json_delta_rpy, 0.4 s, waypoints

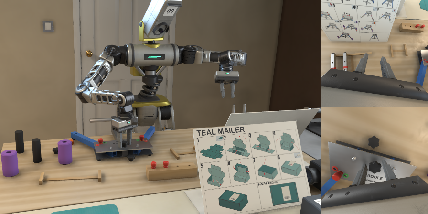R 494 -245 63, -2 -1 -100, 49 -87 0, 43. L 457 275 253, 57 -15 -81, -26 -97 -1, 36. Base. Camera 1925 -550 670, -91 30 -28, 30 95 4

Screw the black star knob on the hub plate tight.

{"right": {"position": {"x": 0.1, "y": 0.2, "z": 0.1}, "rotation": {"roll": 0.5, "pitch": -0.4, "yaw": 51.6}}, "left": {"position": {"x": -0.1, "y": 0.0, "z": 0.0}, "rotation": {"roll": 0.1, "pitch": 0.3, "yaw": -0.4}}}
